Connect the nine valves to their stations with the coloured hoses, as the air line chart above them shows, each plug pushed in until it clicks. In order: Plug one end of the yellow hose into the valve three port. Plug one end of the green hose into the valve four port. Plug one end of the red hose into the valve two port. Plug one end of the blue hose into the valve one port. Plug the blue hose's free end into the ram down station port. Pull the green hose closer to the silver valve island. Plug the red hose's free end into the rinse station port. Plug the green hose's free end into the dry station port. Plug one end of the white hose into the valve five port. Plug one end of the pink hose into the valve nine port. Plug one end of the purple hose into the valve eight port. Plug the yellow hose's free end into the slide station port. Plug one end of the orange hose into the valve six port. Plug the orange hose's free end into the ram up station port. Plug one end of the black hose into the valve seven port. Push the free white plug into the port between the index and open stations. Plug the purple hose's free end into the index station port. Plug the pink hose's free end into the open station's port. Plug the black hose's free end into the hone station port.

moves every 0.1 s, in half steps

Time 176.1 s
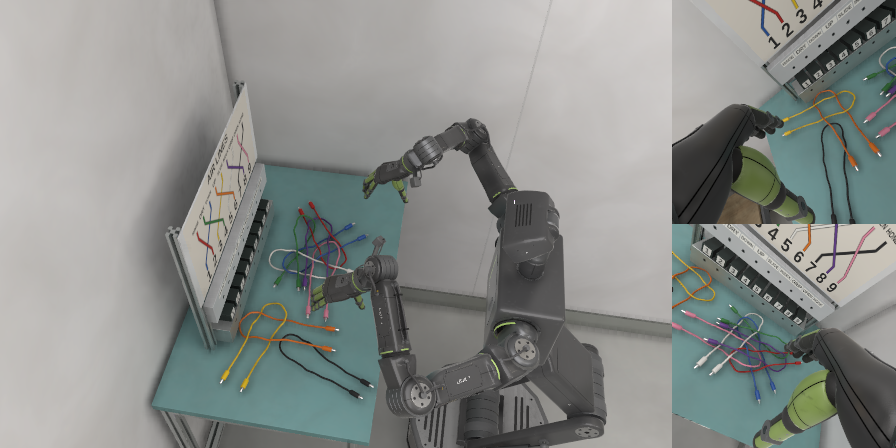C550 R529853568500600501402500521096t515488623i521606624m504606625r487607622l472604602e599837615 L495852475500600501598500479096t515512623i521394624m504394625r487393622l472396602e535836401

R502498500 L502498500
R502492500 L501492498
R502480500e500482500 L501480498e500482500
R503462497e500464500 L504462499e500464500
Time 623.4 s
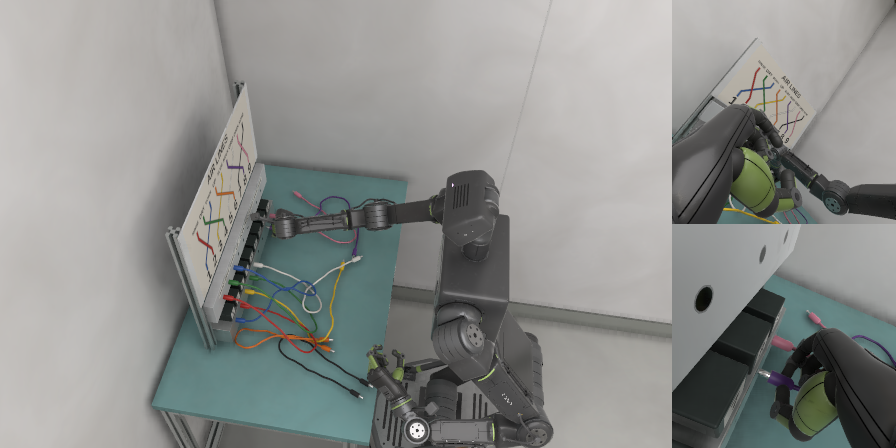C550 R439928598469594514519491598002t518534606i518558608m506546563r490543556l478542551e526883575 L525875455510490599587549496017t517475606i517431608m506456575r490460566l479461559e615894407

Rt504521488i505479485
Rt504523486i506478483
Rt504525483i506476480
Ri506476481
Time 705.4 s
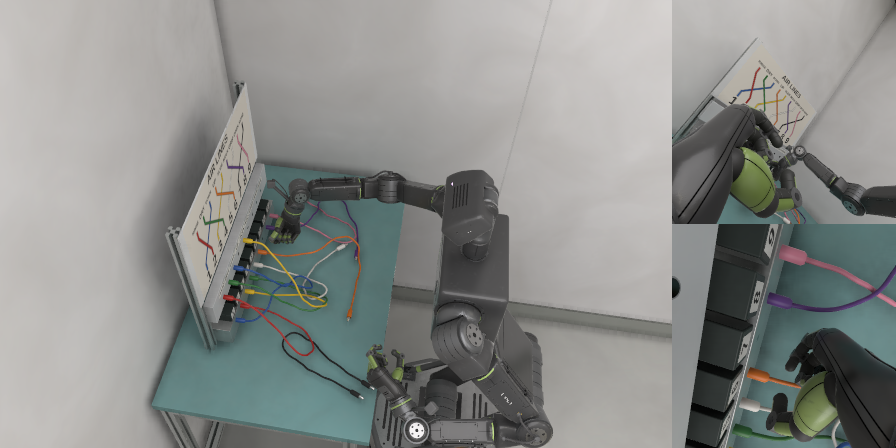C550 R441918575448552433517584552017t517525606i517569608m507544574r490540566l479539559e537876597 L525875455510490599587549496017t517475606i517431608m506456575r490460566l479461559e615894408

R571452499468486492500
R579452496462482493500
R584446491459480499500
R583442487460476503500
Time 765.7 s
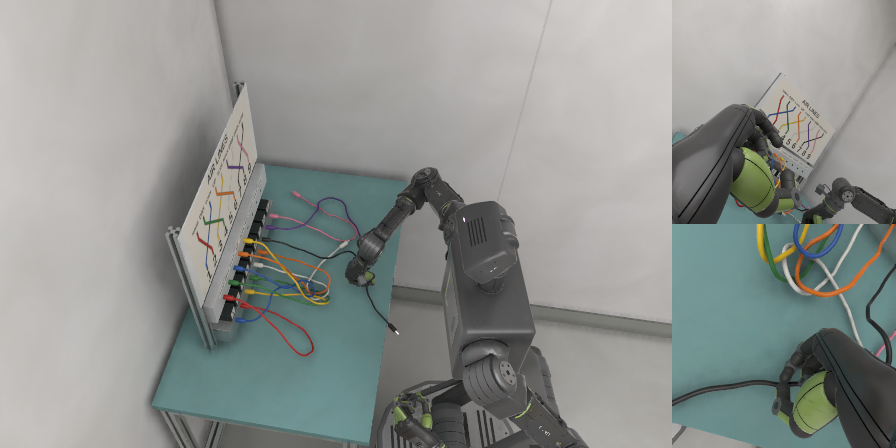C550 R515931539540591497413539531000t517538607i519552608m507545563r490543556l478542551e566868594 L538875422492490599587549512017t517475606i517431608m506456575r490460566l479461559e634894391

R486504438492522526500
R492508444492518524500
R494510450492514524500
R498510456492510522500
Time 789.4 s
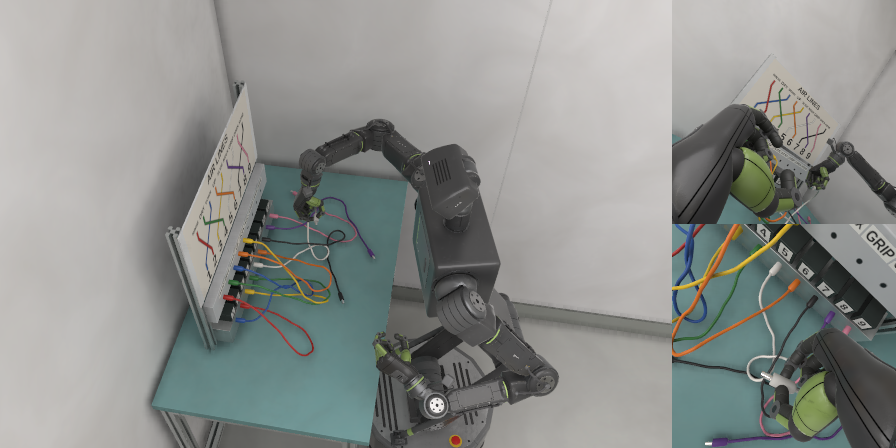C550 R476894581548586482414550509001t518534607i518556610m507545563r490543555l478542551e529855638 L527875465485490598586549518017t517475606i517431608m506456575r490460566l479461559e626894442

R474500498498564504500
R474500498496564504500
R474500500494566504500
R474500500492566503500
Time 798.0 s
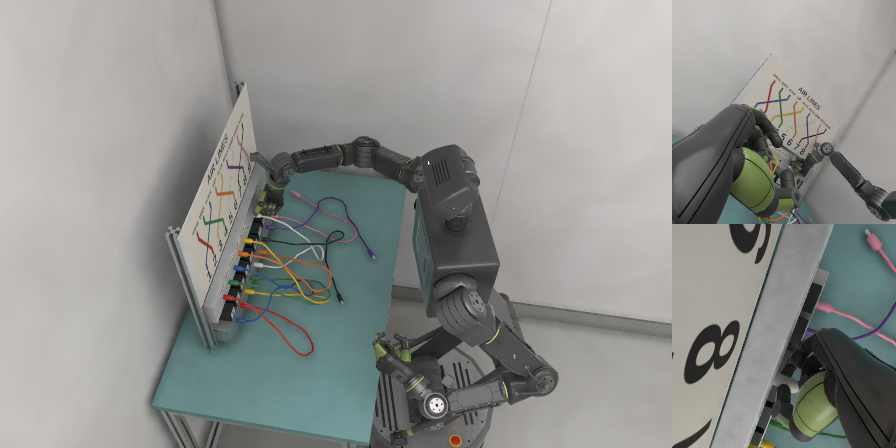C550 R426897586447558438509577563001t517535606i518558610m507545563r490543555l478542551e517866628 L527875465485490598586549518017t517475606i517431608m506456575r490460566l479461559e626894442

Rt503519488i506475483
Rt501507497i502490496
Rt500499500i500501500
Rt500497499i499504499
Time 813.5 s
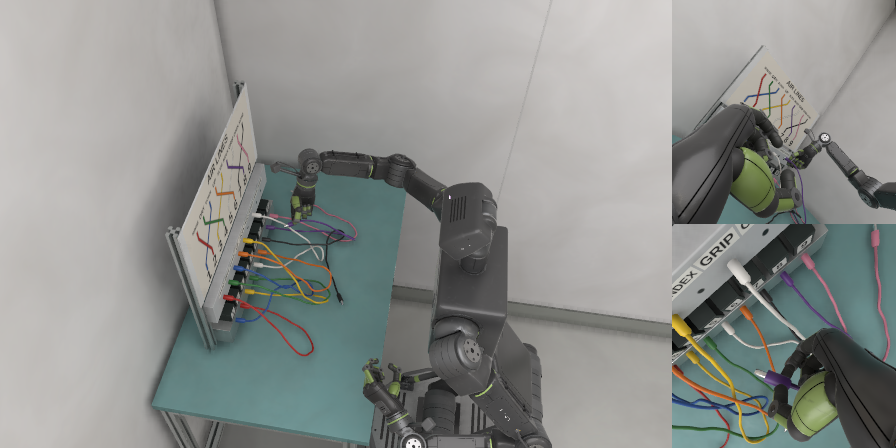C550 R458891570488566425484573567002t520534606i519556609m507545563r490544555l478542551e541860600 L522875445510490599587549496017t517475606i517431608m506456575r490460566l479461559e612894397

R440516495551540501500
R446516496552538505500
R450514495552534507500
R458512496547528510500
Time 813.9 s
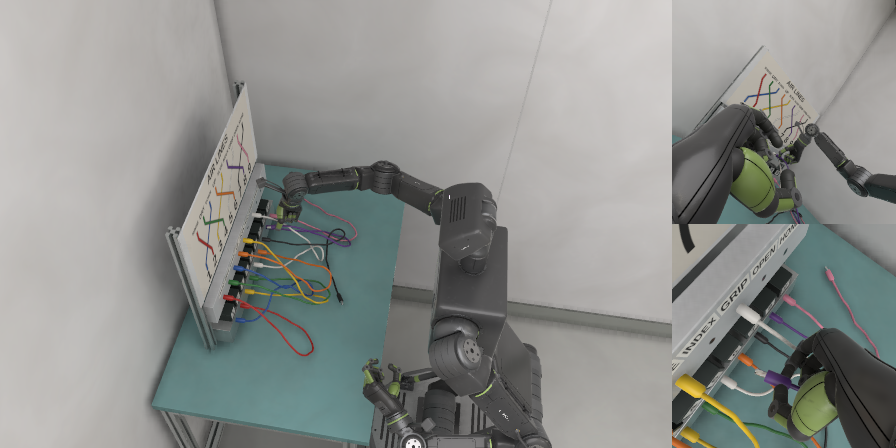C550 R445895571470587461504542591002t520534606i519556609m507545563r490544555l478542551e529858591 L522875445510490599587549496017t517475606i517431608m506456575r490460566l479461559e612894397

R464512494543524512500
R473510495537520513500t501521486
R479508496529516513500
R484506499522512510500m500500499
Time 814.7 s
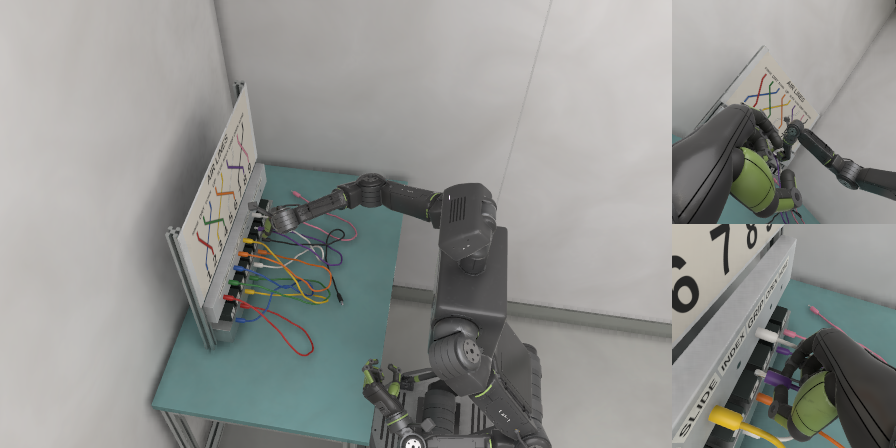C550 R435897572454589500518509598003t519533607i519556609m507546561r490544554l477543550e520860581 L522875444510490599587549496017t517475606i517431608m506456575r490460566l479461559e612894397

Rm500499501r500500501
hold
hold
R504498501
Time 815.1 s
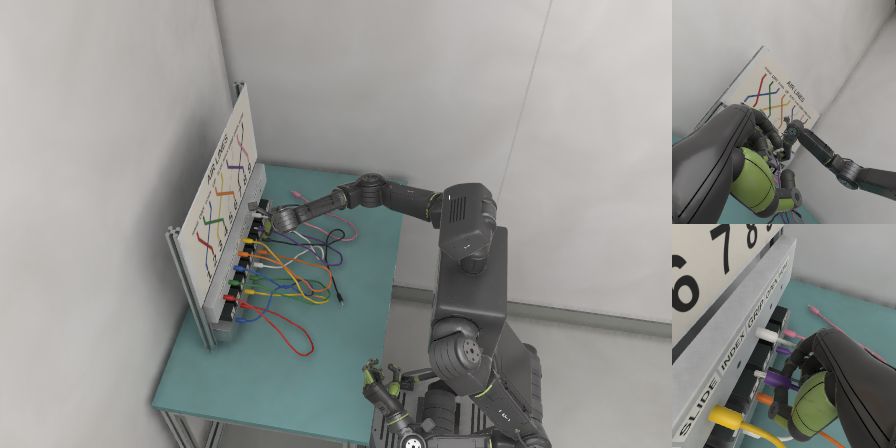C550 R435897572454589500518509598003t519533607i519556609m507545562r490544555l477543550e520860580 L522875444510490599587549496017t517475606i517431608m506456575r490460566l479461559e612894397

R507498503
hold
hold
hold
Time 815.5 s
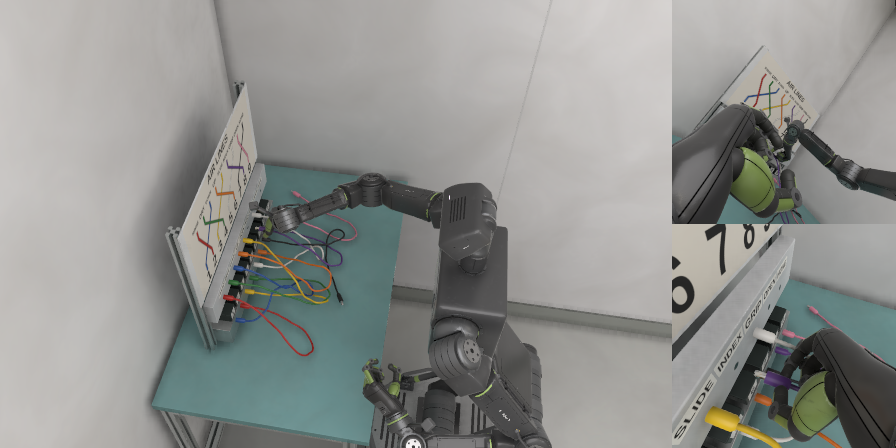C550 R436897572454589500519509598003t519533607i519556609m507545562r490544555l477543550e521860581 L522875444510490599587549496017t517475606i517431608m506456575r490460566l479461559e612894397

R496498499500500498500
R490498502499500496500
R486498503499500494500e488486488
R484496503499500494500
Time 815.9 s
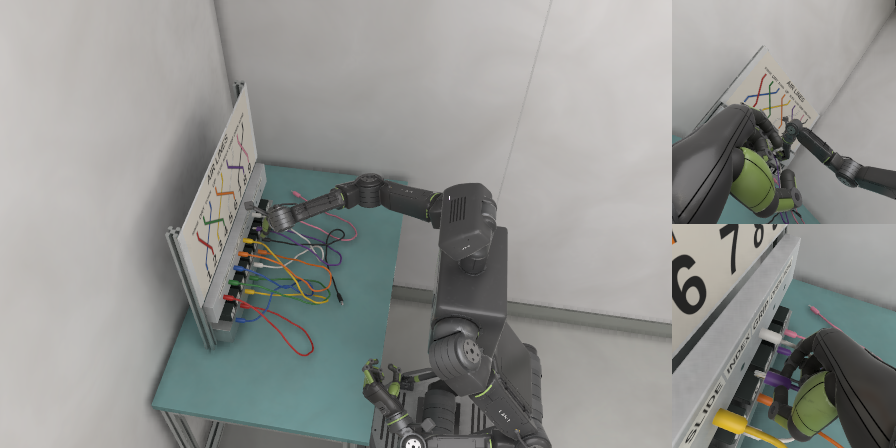C550 R433898572457590500519509598003t519533607i519556609m507545562r490544555l477543550e519858579 L522875444510490599587549496017t517475606i517431608m506456575r490460566l479461559e612894397

R486496503
R490498502499500496500
hold
R500496500
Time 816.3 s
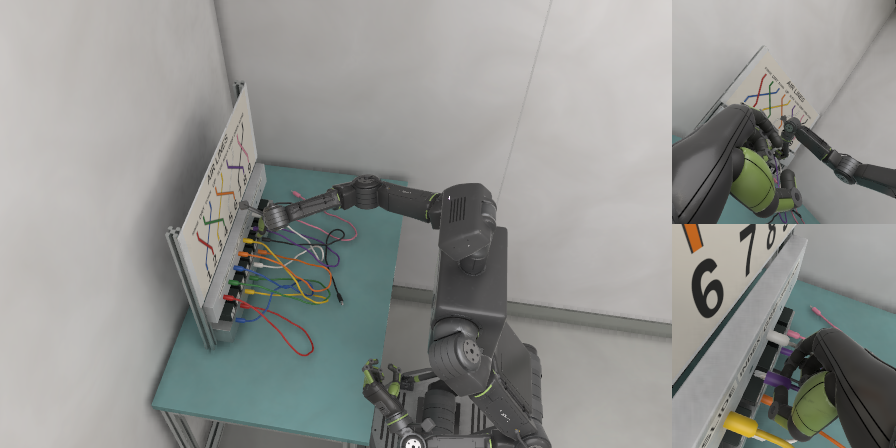C550 R431898573459591499519509598003t519533607i519556609m507545562r490544555l477543550e517857576 L522875444510490599587549496017t517475606i517431608m506456575r490460566l479461559e612894397

hold
hold
hold
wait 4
R500498502
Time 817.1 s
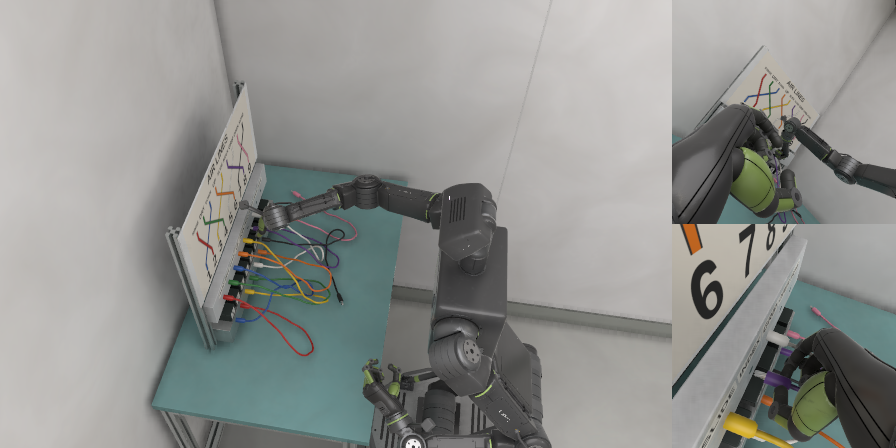C550 R431897573459591500519509598003t519533607i519556609m507545562r490544555l477543550e517857577 L522875444510490599587549496017t517475606i517431608m506456575r490460566l479461559e612894397

R499498504
R494496503
R494496501
R494498501
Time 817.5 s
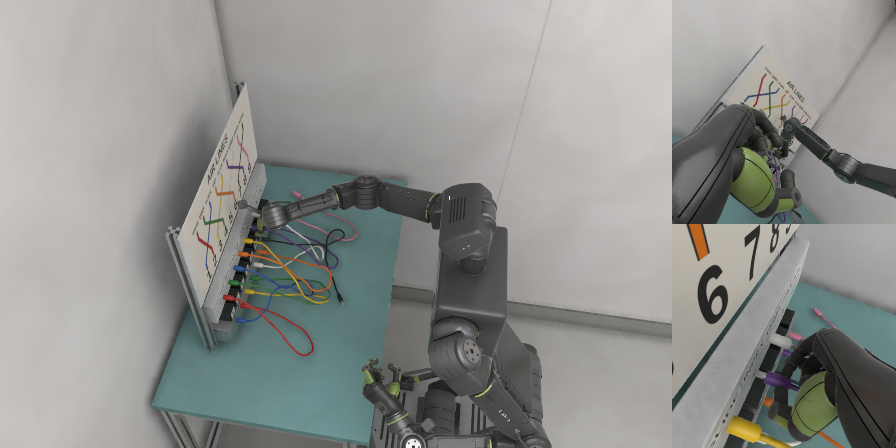C550 R430897573459591500519509598003t519533607i519556609m507545562r490544555l477543550e516856576 L522875444510490599587549496017t517475606i517431608m506456575r490460566l479461559e612894397

R496498501
hold
R500498500
R500498500
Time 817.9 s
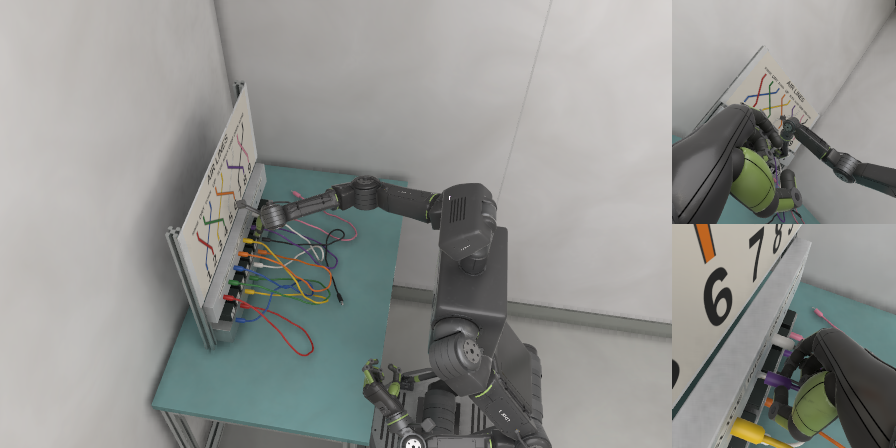C550 R429897574459591500519509598003t518533607i519556609m507545562r490544555l477543550e516856575 L522875444510490599587549496017t517475606i517431608m506456575r490460566l479461559e612894397

hold
hold
R496498499500502500500
R492498500498504500500t500510494i503484488r500499500l501499501
R489498498492506501500t501513493i504481487
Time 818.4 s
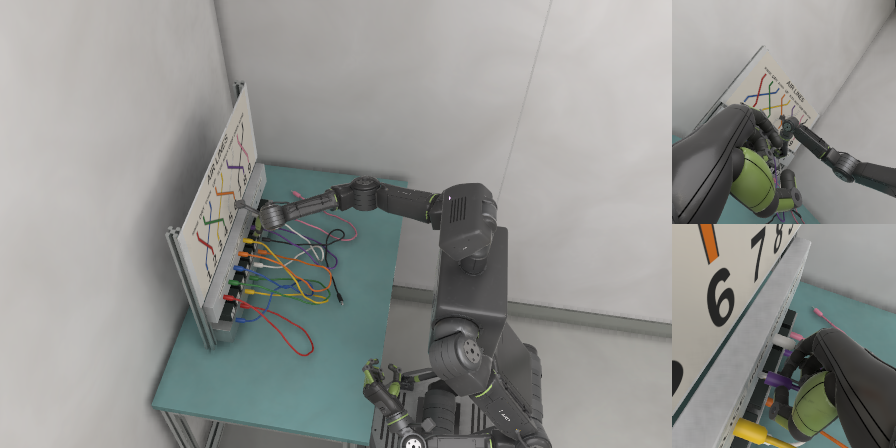C550 R429897574459591500521509597002t518533606i519556609m507545562r490544555l477542550e515856574 L523875444510490599587549496017t517475606i517431608m506456575r490460566l479461559e612894397

R486496499487504505500t502515491i505479484
R486496499481502506500t502518489i505478482
R487498498480500504500t503520487i506476480
R485496495494500501500t503523485i506474478
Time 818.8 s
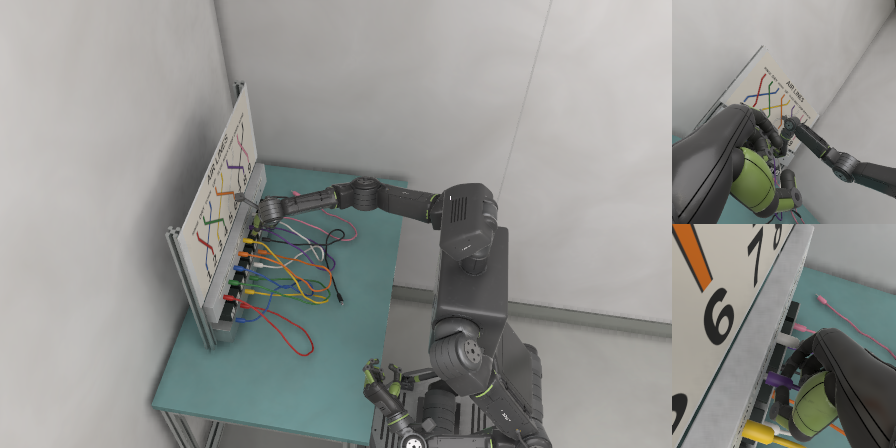C550 R427897573457590490523522595002t518533606i519556608m507545562r490543556l478542551e515856574 L523875444510490599587549496017t517475606i517431608m506456575r490460566l479461559e612894397

R484494493510500498500t503522486
R484496493524498496500
R483498495533498494500
R483502497537498491500
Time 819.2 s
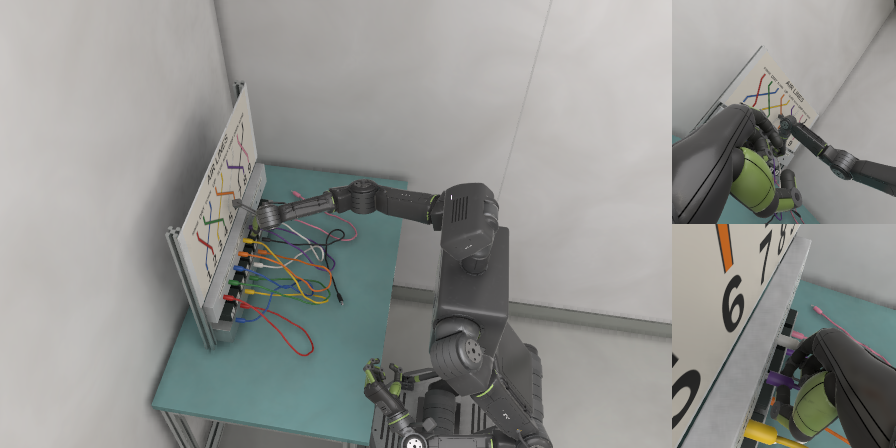C550 R427897573460591504524507597001t517534606i518557608m507545562r490543556l478542551e512855569 L523875445510490599587549496017t517475606i517431608m506456575r490460566l479461559e612894397

R482504499535498491500t504522485i506474480
R481502495529498493500
R484496491520498496500
R484492489500498500500
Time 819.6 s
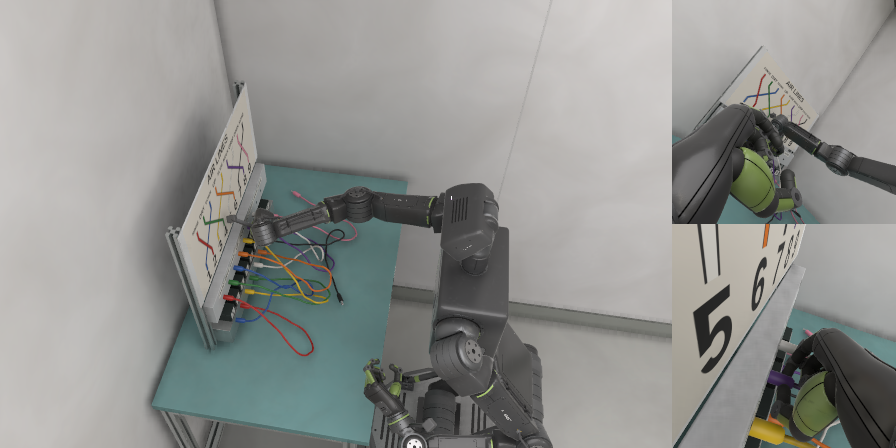C550 R426897574464591523523485596001t517535605i518558608m507545562r490543556l478542551e509855562 L523875444510490599587549496017t517475606i517431608m506456575r490460566l479461559e612894397

R482490489482498503500
R480494492471498507500e505486515
R482496493465496511500
R481498495463496511500
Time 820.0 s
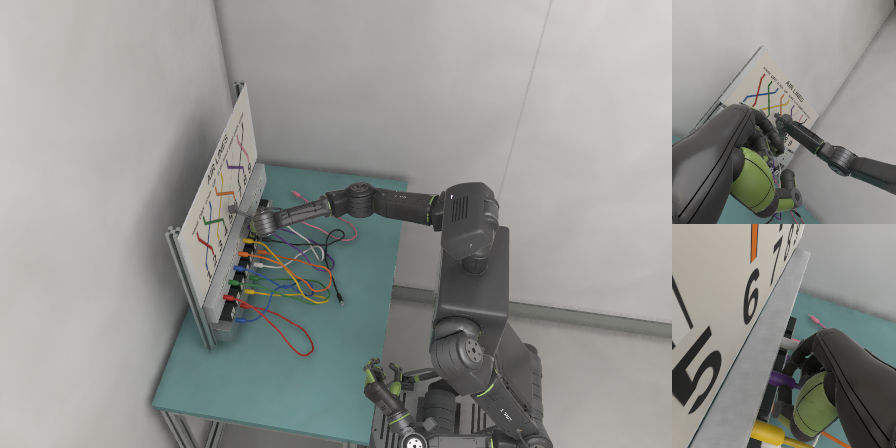C550 R426897574460592506524504597001t516536605i518558608m507545562r490543556l478542551e511854567 L523875445510490599587549496017t517475606i517431608m506456575r490460566l479461559e612894397

R481498495465498509500
R480496492477498506500
R477494488
R477492486504496499500
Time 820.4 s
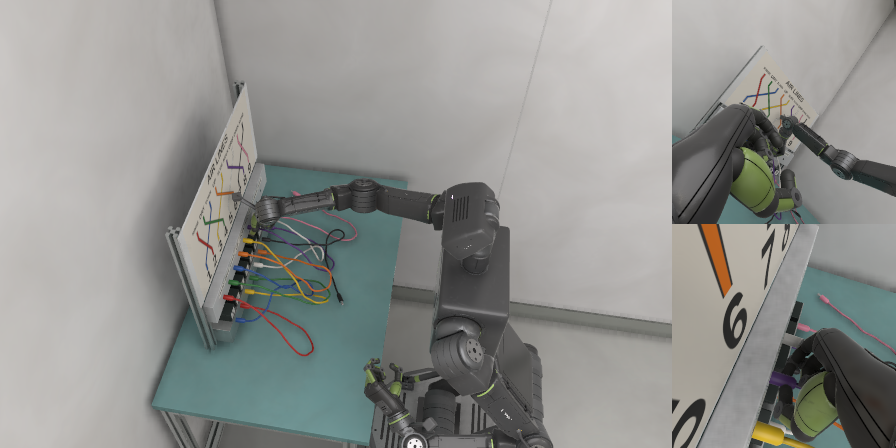C550 R425897573456590491524521595001t515536605i518558608m507545562r490543556l478542551e513855570 L523875445510490599587549496017t517475606i517431608m506456575r490460566l479461559e612894397

R479492486514496497500
R486494490518496499500
R495496495516498499500
R502498500508498500500
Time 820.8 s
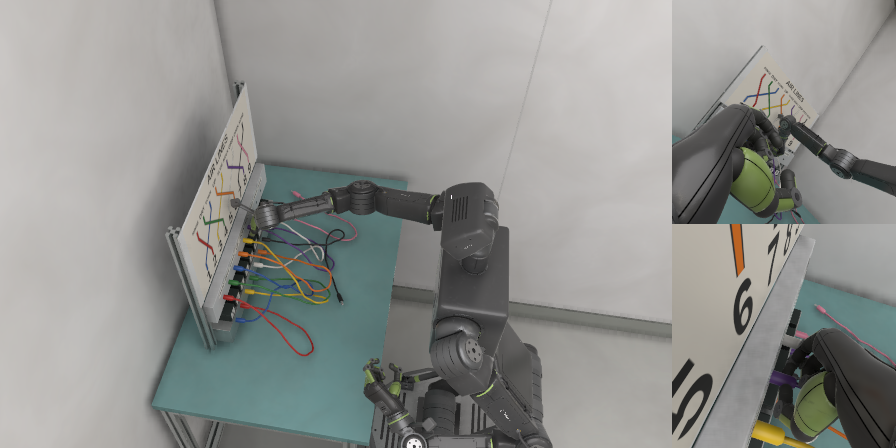C550 R425897573458591501524510597001t515536604i518559609m507545562r490543556l478542551e512855569 L523875445510490599587549496017t517475606i517431608m506456575r490460566l479461559e612894397

R507498503504498501500
R507498503
R506498501500500502500
Rt503519488i506473481
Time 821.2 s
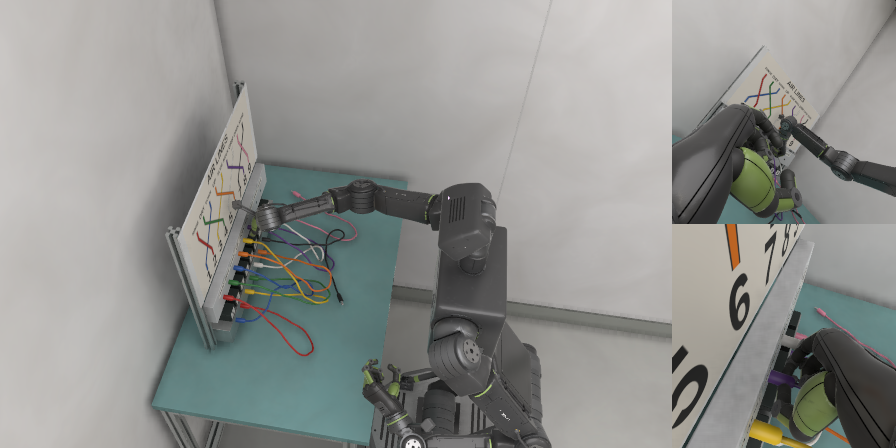C550 R426897573456590502522509597001t517536605i518558609m507545562r490543556l478542551e514856572 L522875444510490599587549496017t517475606i517431608m506456575r490460566l479461559e612894397

Rt502515491i505477485
Rt503517489i506475483
Rt503520486i506474480
Rt503518490i505478485
Rt501506497i502492496
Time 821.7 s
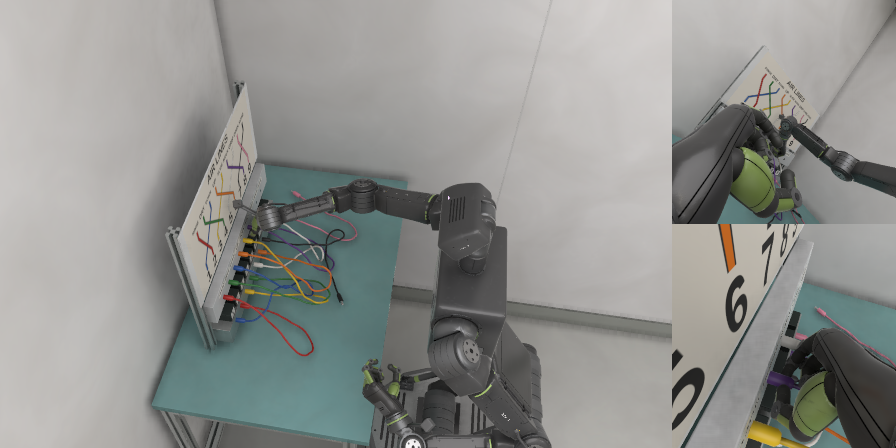C550 R426897574456590502522509597001t517535606i518557609m507545562r490543556l478542551e514856572 L522875444510490599587549496017t517475606i517431608m506456575r490460566l479461559e612894397

Rt500499500i500501500
Rt500497500i499503500
Rt500495501i499504499
Rt499488500i498512498m500499505r500498504l501499504
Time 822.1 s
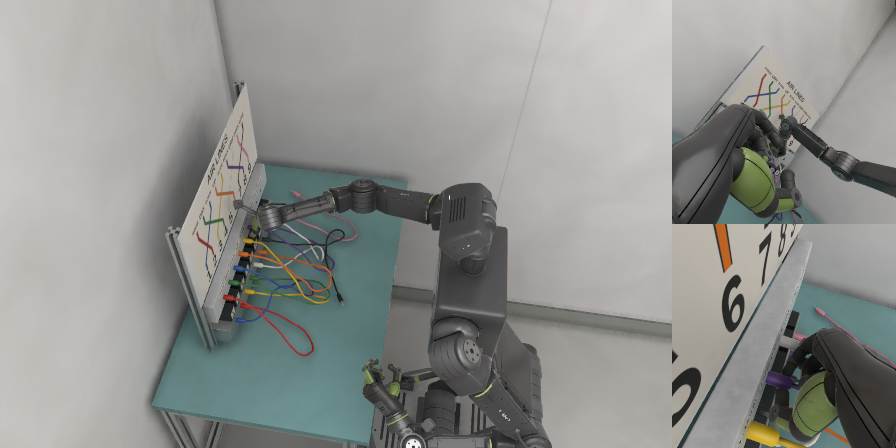C550 R426897574456590502523509597008t517530606i518562609m507545562r490543556l478541551e514856572 L522875444510490599587549496017t517475606i517431608m506456575r490460566l479461559e612894397

Rt500489500i499511498m500499508r500499504l500499503
Rt500496500i499506499m499499509r500498507l501498506
Rm499500506r500500504l500499503
Ri500501500m500500504r500500504l500500503
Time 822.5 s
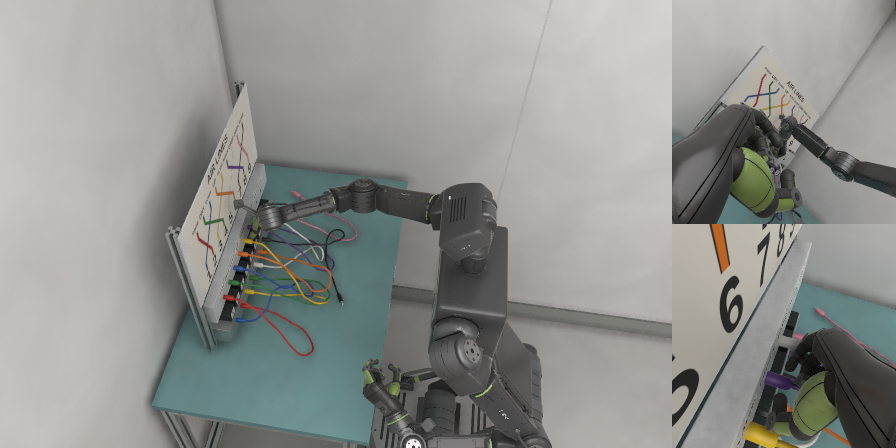C550 R426897574456590502523509597017t517525606i517569608m506544572r490541563l478539557e514856572 L522875444510490599587549496017t517475606i517431608m506456575r490460566l479461559e612894397

Rr500500502l500500502
Rm500500502r500500502
hold
R504490501494496499500r500500501l501500501
R510478500485490497500r500499501l501500501
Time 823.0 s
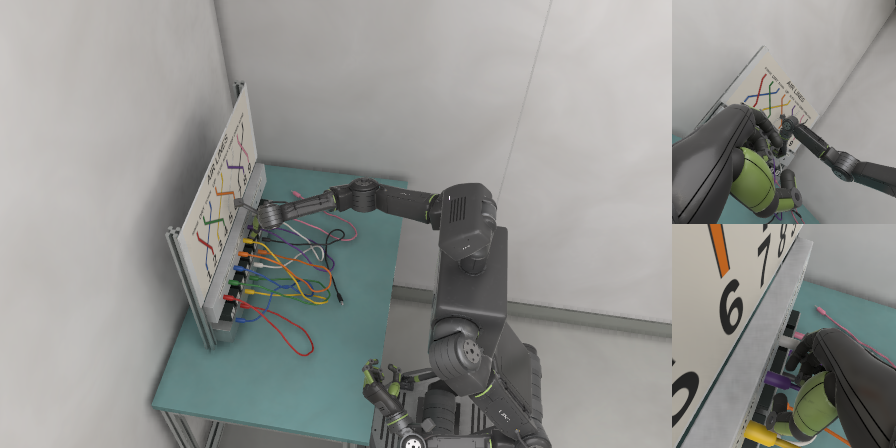C550 R427897573457590499522511597017t517525606i517569607m506544574r490541565l478539558e515856573 L522875444510490599587549496017t517475606i517431608m506456575r490460566l479461559e612894397

R519470503479484496500
R529466501475480497500
R543470500473474497500e542494561
R558474497469466496500i500499500
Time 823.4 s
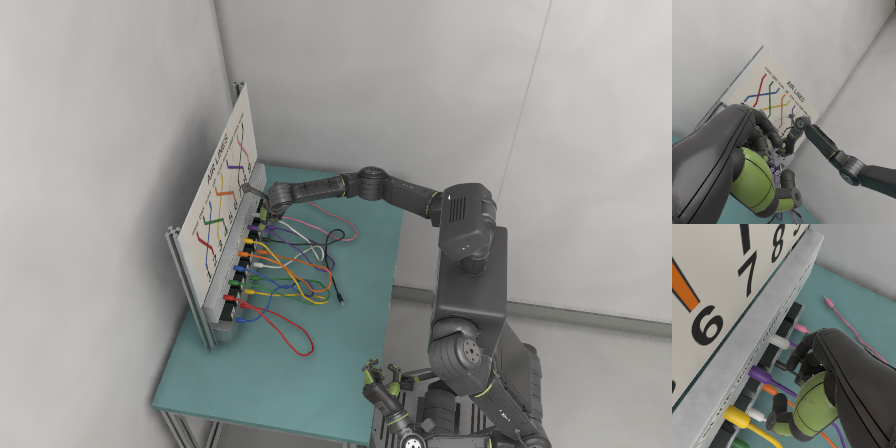C550 R434890572462589474505530595017t517525607i517570607m506544574r490540566l479539559e521855583 L522875444510490599587549496017t517475606i517431608m506456575r490460566l479461559e612894397

R572474495466460494500
R582474493468454494500
R592476491470450493500
R598478490474448493500
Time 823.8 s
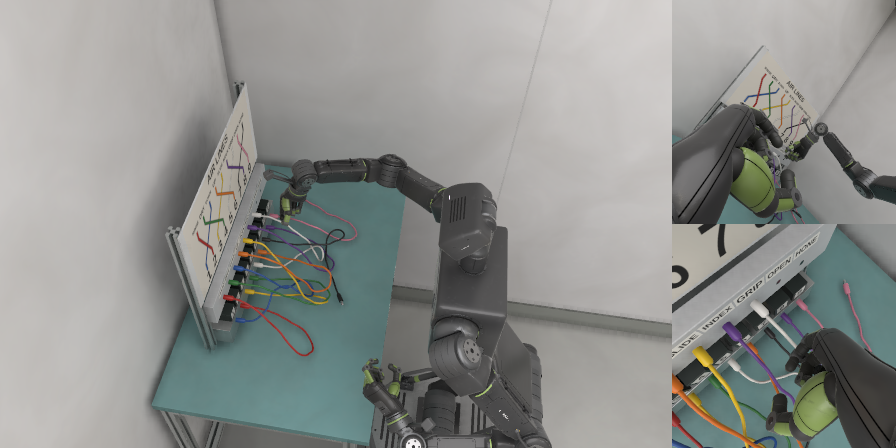C550 R453885570481581444476551582017t517524607i517569607m506544574r490540566l479539559e536856597 L522875445510490599587549496017t517475606i517431608m506456575r490460566l479461559e612894397

R602482493480448493500e579498550
R606486501485450495500e580492546
R604494513488454492500e579490540
R600504526494458491500
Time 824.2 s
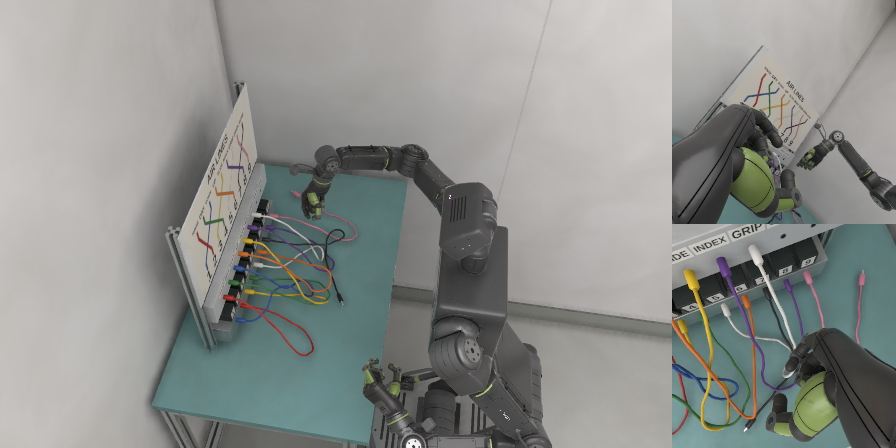C550 R473883570503575434455560566017t517524607i517569607m506544574r490540566l479539559e553855607 L523875445510490599587549496017t517475606i517431608m506456575r490460566l479461559e612894397

R585514539500468490500
R568520548502478489500
R552522547504484489500
R540520541504488489500
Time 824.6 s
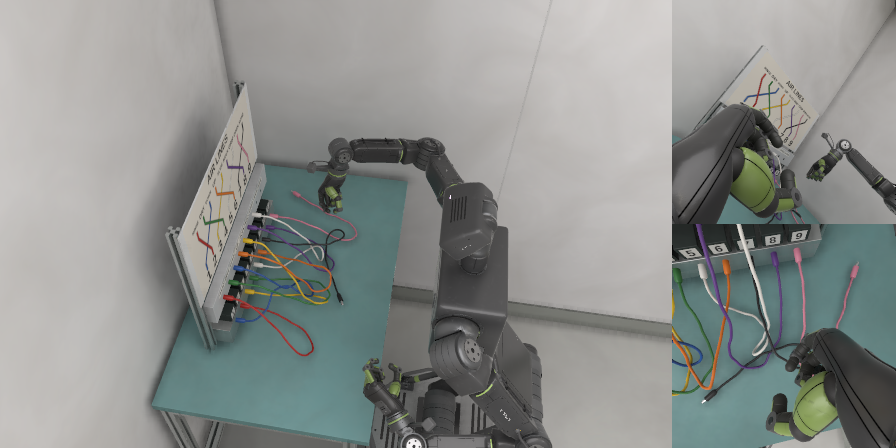C550 R491888581522575438448563557017t517524607i517569607m506544574r490540566l479539559e566853612 L523875445510490599587549496017t517475606i517431608m506456575r490460566l479461559e612894397

R533516533504492491500
R525510524505494493500
R512504512
hold
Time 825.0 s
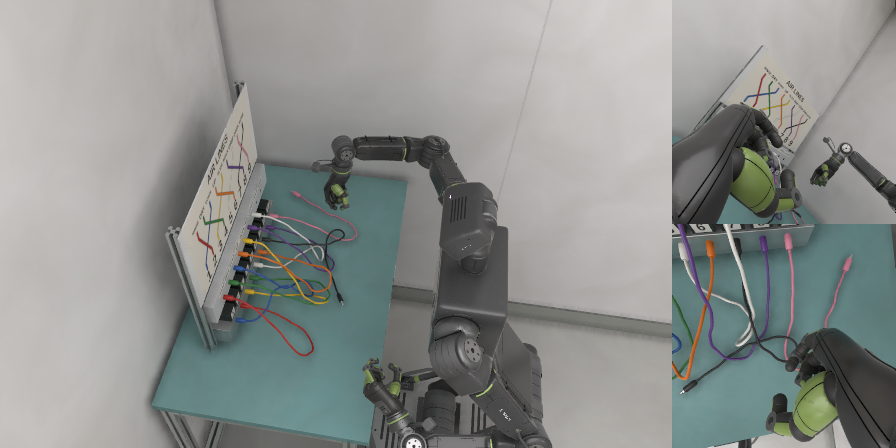C550 R496890586527575440448564557017t517524607i517569607m506544574r490540566l479539559e570852613 L523875445510490599587549496017t517475606i517431608m506456575r490460566l479461559e612894397

hold
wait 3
R497498496
hold
hold
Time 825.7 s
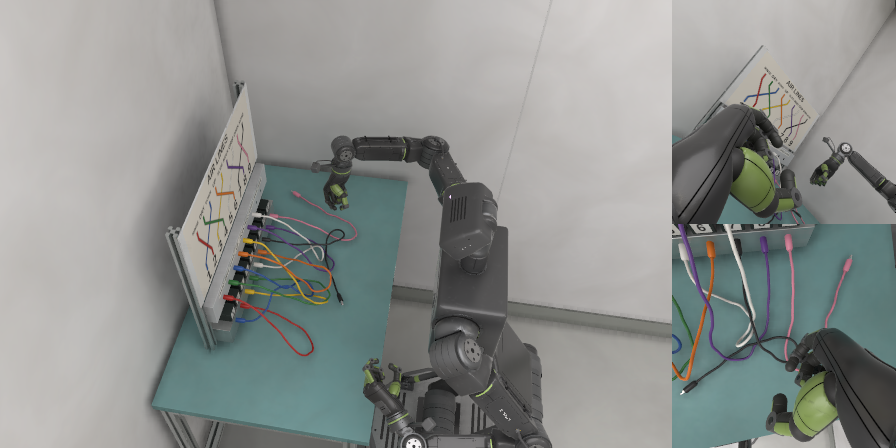C550 R495890585527575440448564557017t517524607i517569607m506544574r490540566l479539559e569852613 L523875445510490599587549496017t517475606i517431608m506456575r490460566l479461559e612894397

hold
B502496500
B506486500
B512472499
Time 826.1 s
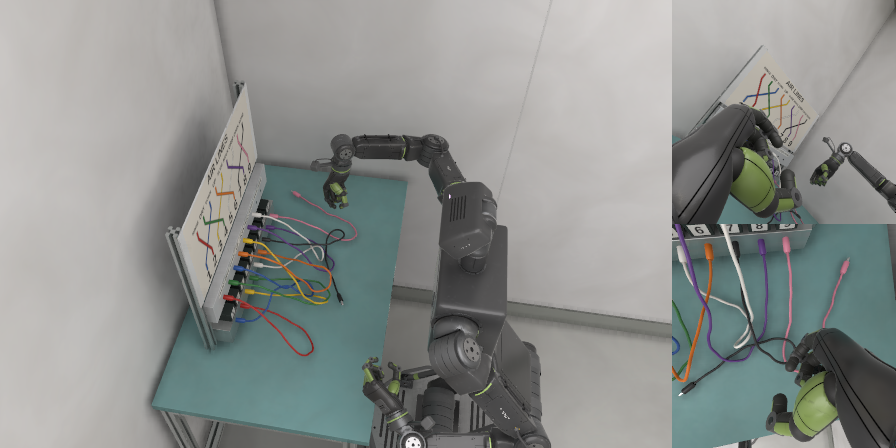C550 R495889588527576441448564557017t517524607i517569607m506544574r490540566l479539559e569852615 L522875447510489599587549497017t517475606i517431608m506456575r490460566l479461559e612894400

B516461499
B519455499
B519456499
B516463499
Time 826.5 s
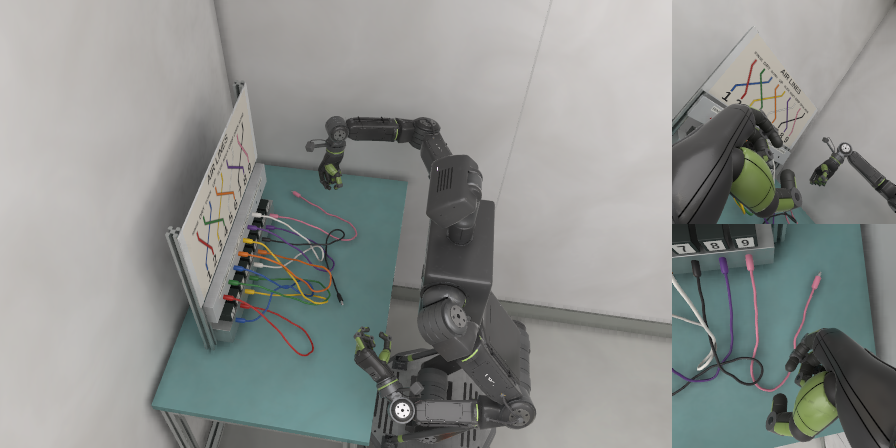C550 R490890611527575440449564557017t517524607i517569607m506544574r490540566l479539559e565852634 L517875470510491599587549496017t517475606i517431608m506456575r490460566l479461559e607894419

B510475499
B504490499
hold
hold
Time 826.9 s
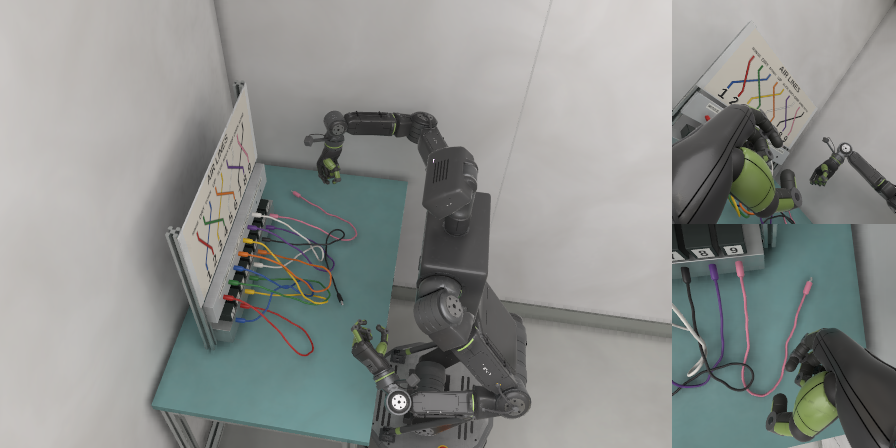C550 R489889614527575440449564557017t517524607i517569607m506544574r490540566l479539559e563852641 L516875473510490599587549496017t517475606i517431608m506456575r490460566l479461559e605894426

hold
hold
hold
hold
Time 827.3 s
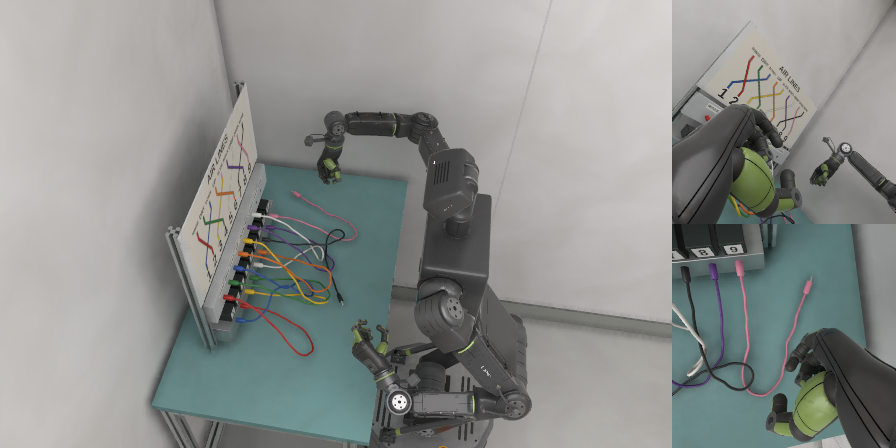C550 R490890615527575440449564557017t517524607i517569607m506544574r490540566l479539559e564852641 L516875474510490599587549496017t517475606i517431608m506456575r490460566l479461559e605894425

hold
hold
R493504503504508499500
R484512513508516498500
